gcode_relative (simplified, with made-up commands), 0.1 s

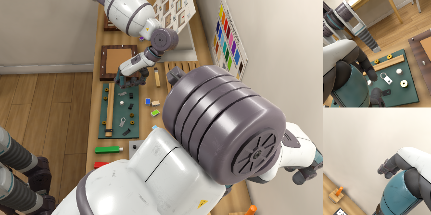R 518 -570 541, 0 0 -100, 100 0 0, 119, tips 21 -14 152, 30 130 154, 6 130 155. L 506 131 56, -5 -4 -100, 100 -2 -5, 6, tips 24 -39 133, 26 -78 135, 9 -54 93. Base. Camera 285 -734 988, 25 60 -76, 94 -34 4

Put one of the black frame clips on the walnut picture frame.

T2 G91 G1 X-1.0 Y-6.0 Z-6.0 A0.9 B0.1 C1.3 S6.8
